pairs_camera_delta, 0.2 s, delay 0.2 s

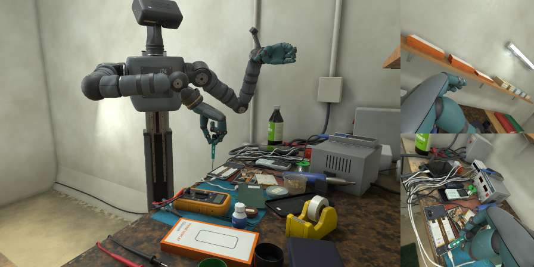R 43 22 858, 3 96 28, 99 -7 11, 2, tips 15 38 124, 25 56 126, 6 54 125, -10 43 57, -21 41 52. L 249 -271 885, -39 43 -81, -86 13 49, 96, tips 15 12 123, 21 -106 124, 4 -106 125, -13 -107 122, -28 -104 102. Camera 342, -1 -98 -22

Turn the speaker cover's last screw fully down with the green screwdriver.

R: position x=-7 y=+3 z=+8 rotation rx=-0.2 ry=-21.3 rz=-4.7 grip=-2 thumb thumb_x=+0 thumb_y=+5 thumb_z=-1 index index_x=-2 index_y=-6 index_z=-2 middle middle_x=+0 middle_y=-2 middle_z=-1 ring ring_x=+0 ring_y=+0 ring_z=+1 little little_x=+0 little_y=+0 little_z=+1 | L: position x=+0 y=+0 z=+0 rotation rx=-0.1 ry=+0.0 rz=+0.0
